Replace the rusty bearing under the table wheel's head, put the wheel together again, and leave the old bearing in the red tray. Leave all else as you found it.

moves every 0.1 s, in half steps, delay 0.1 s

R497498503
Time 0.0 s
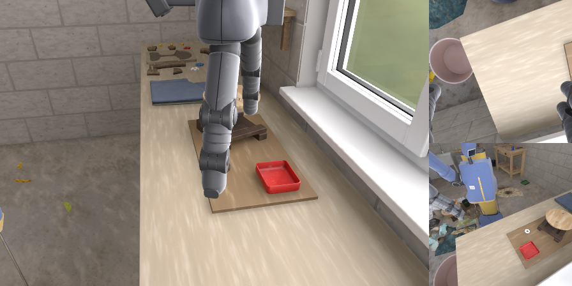C531 R505547334499600500519500598153t500408677i515590678m485590678e403461284

Rt500498499i500503499m500503499
Rt500490494i500510495m500510495
Rt500480487i500520488m500520488
Rt500476482i500524484m500524484
Rt500482485i500520486m500520486
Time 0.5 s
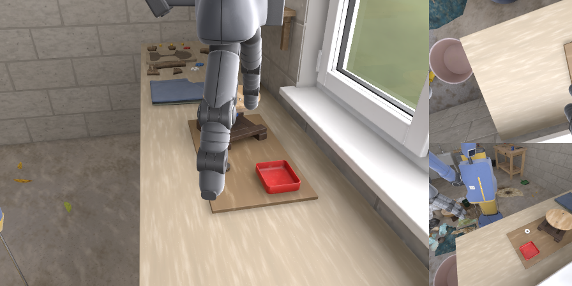C531 R505547334499600500519500598153t500395669i515603671m485603671e403461284

hold
hold
hold
hold
B499502499
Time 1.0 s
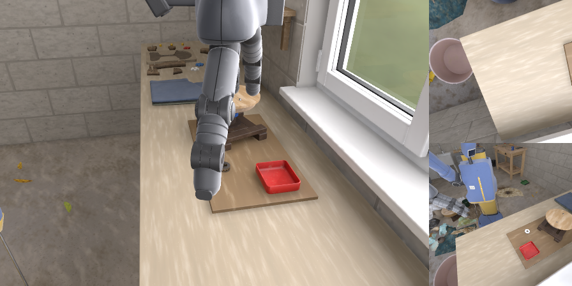C531 R505547334499600500519500598153t500381656i515618660m485618660e403461284

B498506498
B496513496
B493520494
B491526492
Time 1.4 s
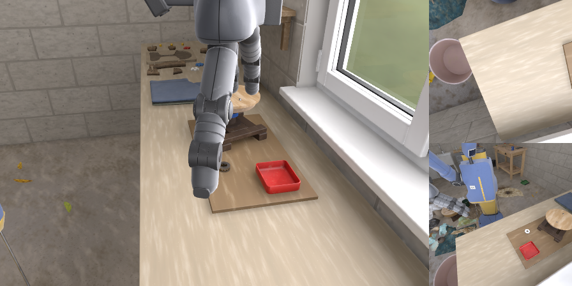C531 R505547335499600500520500598153t500381656i515618660m485618660e402461287

B490532490
B488537488
B486543486
B484548485
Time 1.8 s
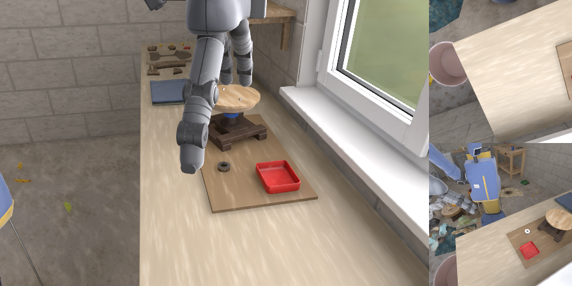C531 R502547344499600500523500597153t500381656i515618660m485618660e398461299

B483553483
B481557482
B480561481
B480563480
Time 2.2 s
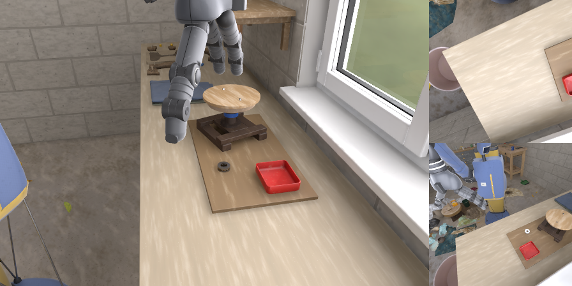C531 R498547359499600500528500596153t500381656i515618660m485618660e391461318

B479565480
B478568479
B478569478
B478569478
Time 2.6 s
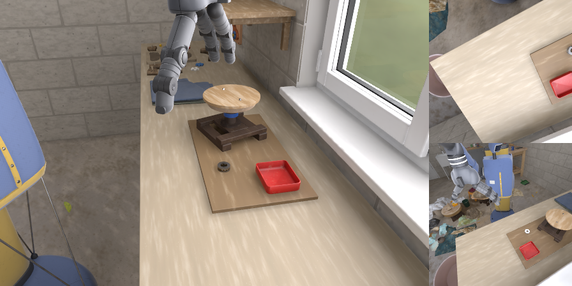C531 R494548377499600500534500594153t500381656i515618660m485618660e385461344

B478568479
B478568479
B478567479
B479565479
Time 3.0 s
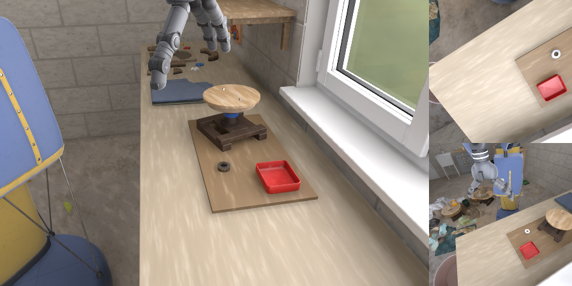C531 R491547397499600500540500592153t500381656i515618660m485618660e380461370

B480562480
B481559482
B482555483
B484551484
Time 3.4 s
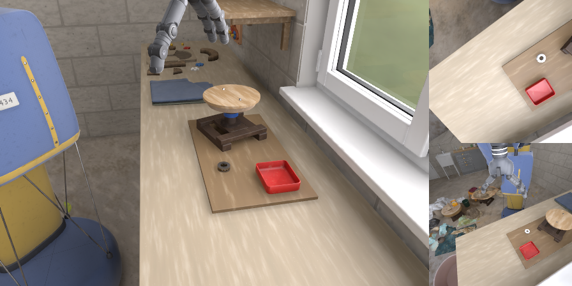C531 R489547415499600500545500589153t500381656i515618660m485618660e377461395

B485546485
B487541487
B489535489
B490529491
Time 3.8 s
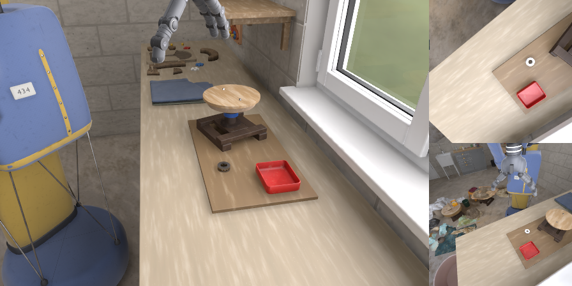C531 R489547429499600500549500587153t500381656i515618660m485618660e376461414

B492523493
B494516495
B497510497
hold
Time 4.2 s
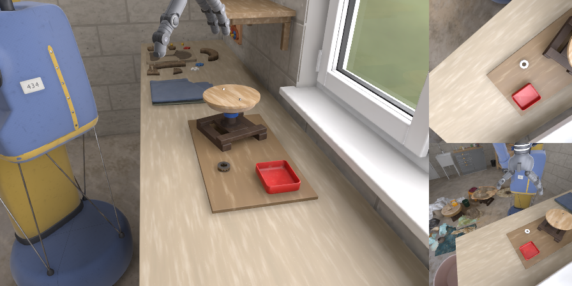C531 R489547436499600500551500586153t500381656i515619660m485619660e375461423

hold
hold
hold
hold
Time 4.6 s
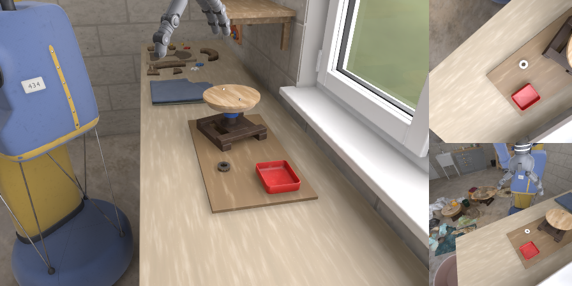C531 R489548436499600500551500586153t500381656i515618660m485618660e376461424

hold
hold
hold
R498476506506506500500t500505505i500494503m500494503
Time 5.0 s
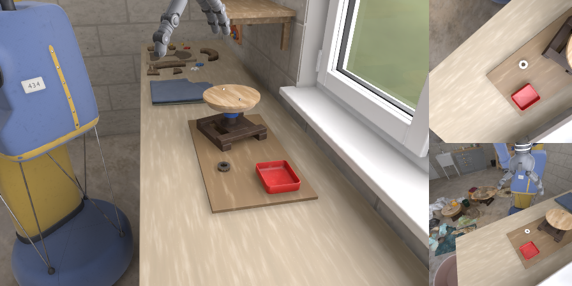C531 R489547437499600500551500586153t500381656i515619660m485618660e376461425

R498458511514510499500t500512510i500487508m500487508e494498498
R499464523517512499500t500511510i500488508m500488508e495502485
R500484537520514499500t500512510i500489508m500489508e500520457
R500518551528520498500t500511508i500488508m500488508e502552401
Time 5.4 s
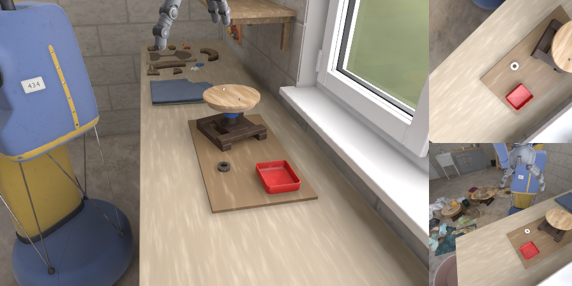C531 R489541439500600508557493582153t500390664i515609666m485609666e374461423

R499544555537526500500t500503502i500496503m500496503
R498554551541528499500t500511505i500489505m500489505
R499554547540528497500t500502501i500499501m500499501
R497552543540528497500t500512506i500491504m500491504
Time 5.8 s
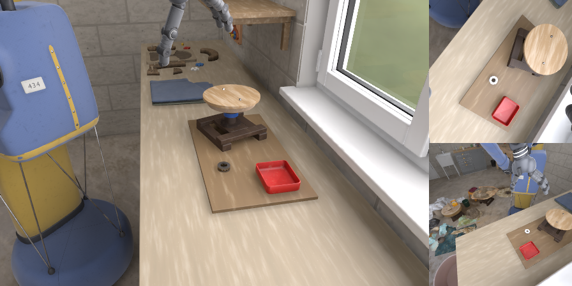C531 R489550452505594534572473564153t500401672i515597673m485597673e374476397

R496554541541528499500t500519508i500486506m500486506
R495554539541528499500t500499500i500500501m500500501e485652375
R498554536540528497500t500496498i500501500m500501500e479650391
R498554536541528496500t500488495i500508497m500508497e475654401
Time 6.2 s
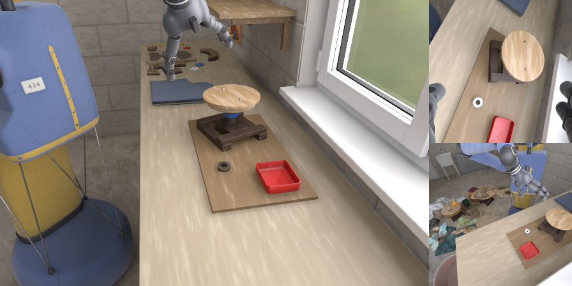C531 R489562460516581556582458538153t500411677i515591677m485591677e372505369

R498556536542530497500e470652413
R498556533542530497500e467650426
R498558536542530497500
R498562536542530497500
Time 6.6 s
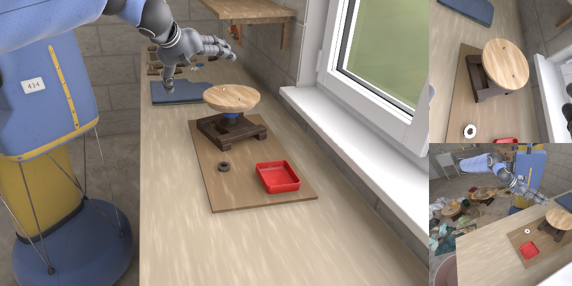C531 R489573468531562572586450506153t500402673i515596675m485596675e367535352

R500562537542530497500
R500564537544530496500e462642467
R500566537544530496500
R500566537542530497500
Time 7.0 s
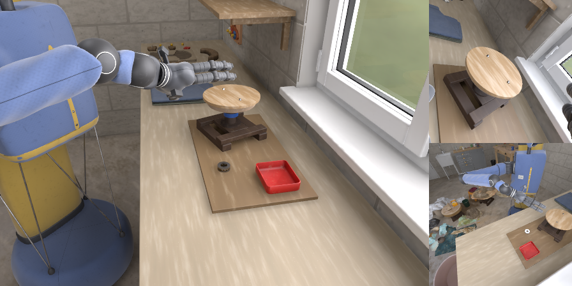C531 R490586475549538578583452471153t500402673i515596675m485596675e361564343

R501568538541530496500
R502570537538528496500e483630504
R504570535537528498500
R504568535537526498500
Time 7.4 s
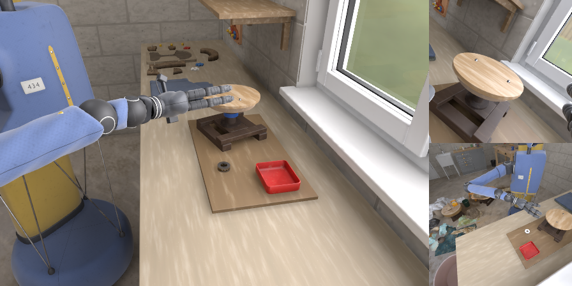C531 R491600483566515574573464442153t500402673i515596675m485596675e357591342

R505570534534526498500
R509574532531524498500e496638541
R510568528527520497500e497620543
R508556521521516497500e495596539
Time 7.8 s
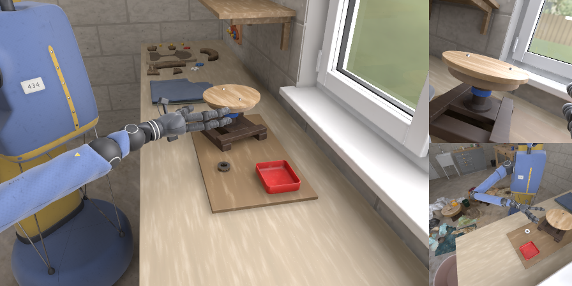C531 R493612488577500564562478425153t500402673i515596675m485596675e357619348

R505534512513510498500
hold
hold
R499498504
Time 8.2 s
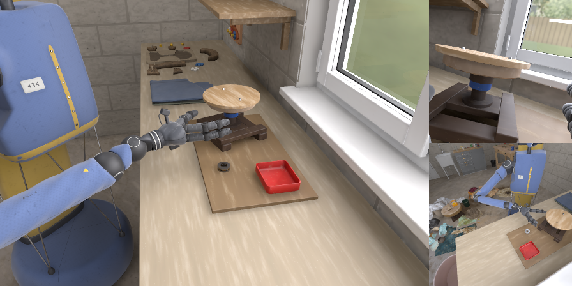C531 R494620490582492557556486418153t500402673i515596675m485596675e357632354

hold
hold
hold
R500496506
hold
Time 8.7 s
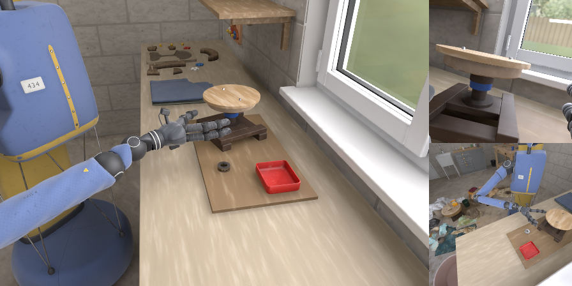C531 R494620490582492557556486418153t500402673i515596675m485596675e357633354

hold
R500496506
R517492520
R536488537
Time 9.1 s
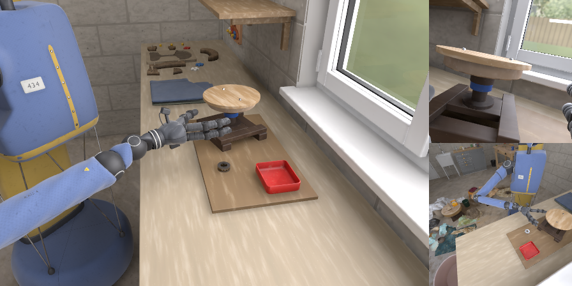C531 R495620491582492557556486418153t500402673i515596675m485596675e357633354

R548488545e560504529
R553488546e564500530
R555490546e563502534
R554494545e559504536
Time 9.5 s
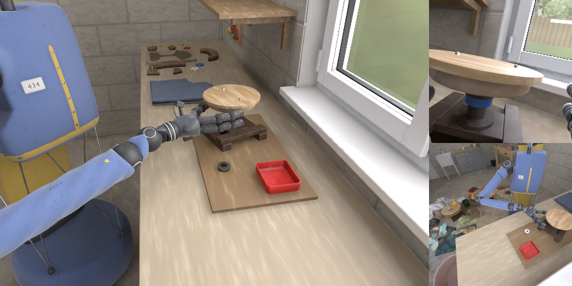C531 R506617500581492558556485419153t500402673i515596675m485596675e370634361

R549496541e552504535
R543498535e545504531
R536496526
R525498520
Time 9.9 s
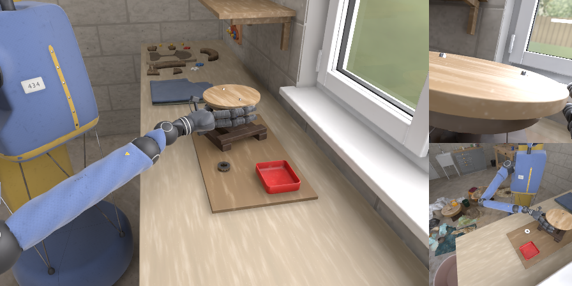C531 R517617508581492558556485419153t500402673i515596675m485596675e382634368

R512498513
R503498505
hold
hold
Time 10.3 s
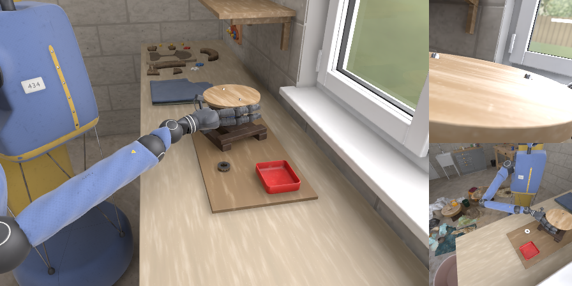C531 R519617510581492558556485419153t500402673i515596675m485596675e386635371

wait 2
Rt500510503i500491503m500491503
Rt500514503i500487503m500487503
Rt500512503i500489503m500489503
Rt500503501i500490501m500490501
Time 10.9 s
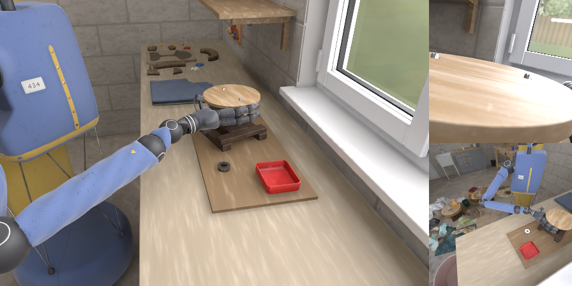C531 R519617510581492557556485419152t500413676i515587678m485587678e386635371

Rt500495500i500487500m500487500
Rt500498500i500488500m500488500
Rt500508500i500498500m500489500
R499498504t500512500i500503500m500488500
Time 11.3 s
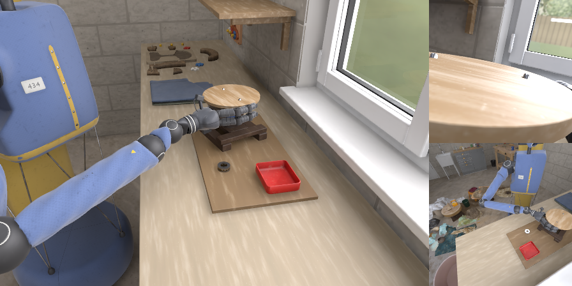C531 R519617510582492557556486418141t500412677i515577677m485573678e386635371

Rt500512500m500495500
Rt500510500m500495500
Rt500509500m500497500
Rt500508500
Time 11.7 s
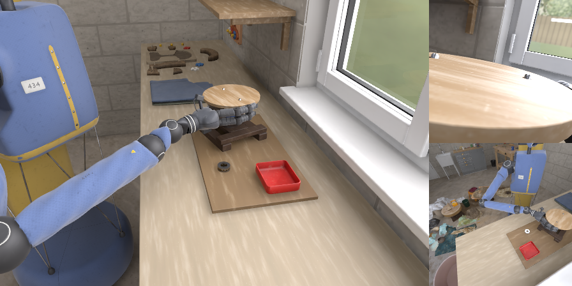C531 R519617510581492557556485419123t500427677i515580678m485565678e386635371

Rt500508500
Rt500496500i500497501
Rt500498500i500494501m500496500
Rt500502501i500492502m500494500
Rt500505501i500492501m500494500
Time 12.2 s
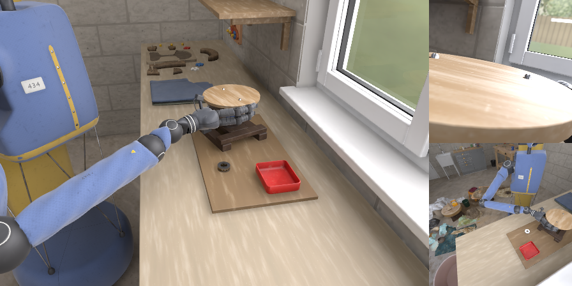C531 R519617510582492557556485418119t500429677i515579678m485562678e386635371

Rt500508501i500491501m500494500
Ri500490501m500495500
Rt500507500i500490501m500496500
Rt500507500i500488501m500497500
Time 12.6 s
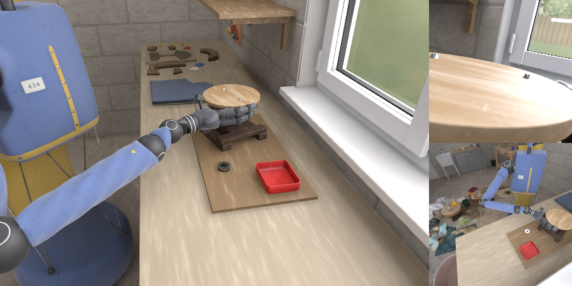C531 R519617510581493558556486419112t500432677i515577678m485555678e386635371

Rt500507500i500488502m500497500
Rm500498500
hold
R499494502
R499488502
R499478502
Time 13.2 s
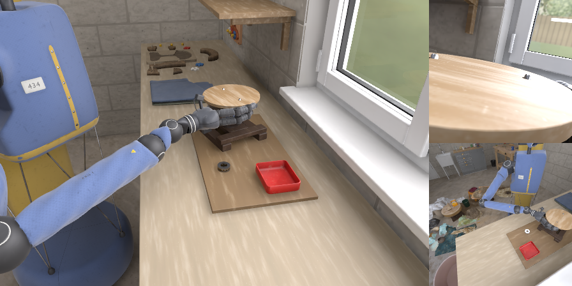C531 R519617510582493557556486419111t500432677i515577677m485552678e386635371

R499466502e505480494
R499454502e509472492
R497450503e511472494
R493452496e501480490
